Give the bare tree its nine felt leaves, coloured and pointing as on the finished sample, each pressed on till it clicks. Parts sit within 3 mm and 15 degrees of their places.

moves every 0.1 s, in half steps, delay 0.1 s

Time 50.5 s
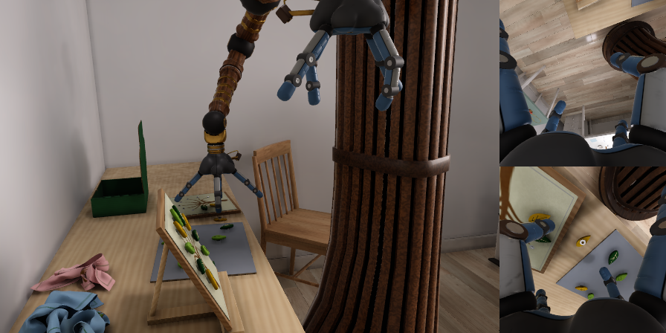C513 R471613610500600500506500400127t500422679i646500657m500568679r354500657e495476687 L545510435500600500439500579127t500578679i646500658m500432679r360500662e512451532

Rt500509500m500488500 Lt500492500m500512500
Rt500511500m500488500 Lt500489500m500512500
Rt500512500m500488499 Lt500488500m500513500
Rt500512500m500488494 Lt500488500m500513500
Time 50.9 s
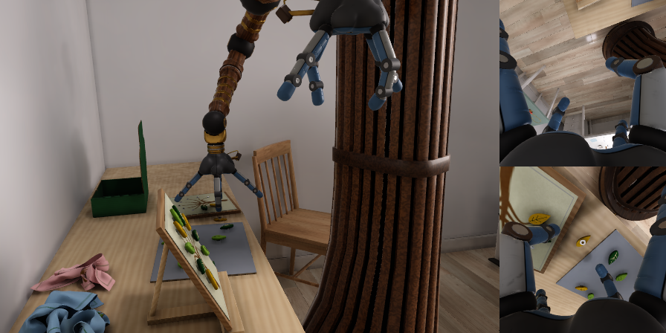C513 R471613610500600500506500400101t500433679i646500657m500554679r354500657e495476687 L545510435500600500439500579102t500567679i646500658m500446679r360500662e512451532

Rt500512500m500488490 Lt500487500m500511500
Rt500512500m500489487 Lt500487500m500506500
Rt500512496m500488489 Lt500487500m500504500
Rt500512491m500489493 Lt500491500
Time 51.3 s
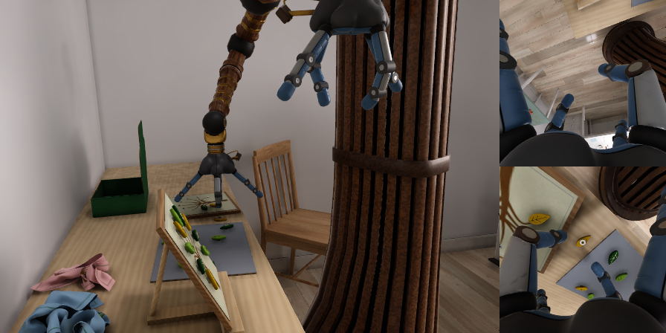C513 R471613610500600500506500400070t500449679i646500657m500538669r354500657e495476687 L545510435500600500439500579072t500551679i646500658m500459679r360500662e512451532

Rt500510489m500491497 Lt500493497i497500502m500512496r496500497
Rt500512488m500496499 Lt500498500i500500499m500501500r494500495
Rt500512492m500497500 Lt500496499i501500500m500503499r495500496
Lt500490497i497500503m500510495r501500500
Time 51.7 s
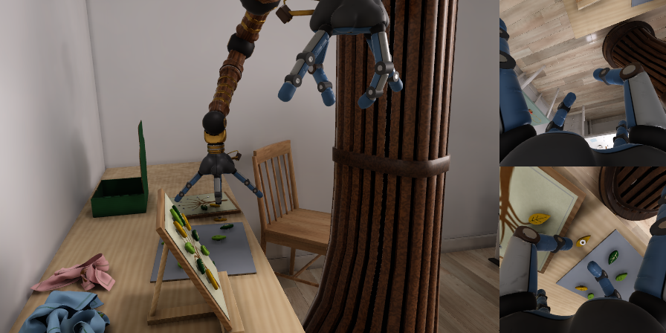C513 R471613610500600500506500400044t500464667i646500657m500527663r354500657e495476687 L545510435500600500439500579055t500541678i644500659m500466677r357500660e512451532

Rt500506499 Lt500498501i501500500m500497501r499500499
Rt500500502 Lm500494502
Rt500497501i497500503m500493496r503500503 L504500499t500504502i502500498
Rt500495499i500500501m501500500r500500501 L503500497500502500500
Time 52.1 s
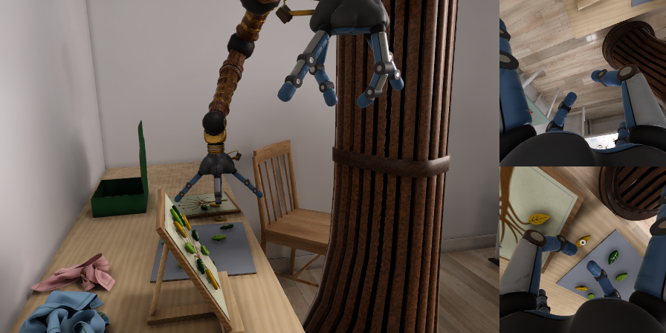C513 R471613610500600500506500400033t500473663i646500657m500526663r354500657e495476687 L545510435500600500439500579052t500537679i645500658m500465678r355500658e512451532

Rt500502499m500501501 L503502497498502501500
Rt500507497m500498499 L504502499498502501500i504500497
Rt500512495i496500503m500489494r504500503 L506502498498504501500
Rt500501500i501500499m500501500r499500499 L505504496498506501500i503500497
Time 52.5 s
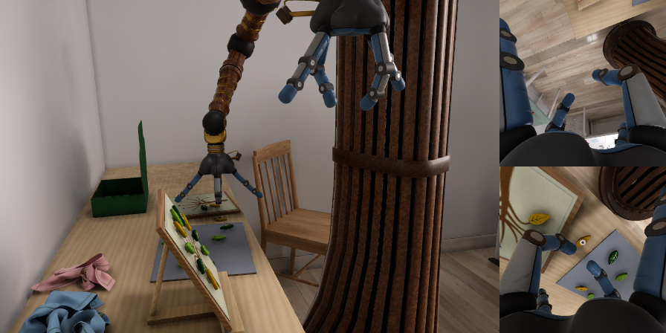C513 R471613610500600500506500400032t500473663i645500658m500524662r355500659e495476687 L545511435500600499440501580057t500538679i643500660m500461679r354500657e512451532

Rt500498502m500505503r497500497 L503504495498506501500e508516503
Rr497500497 L503504495496506501500
Ri504500496r495500496 L505506493496508501500
L505506493497508503500
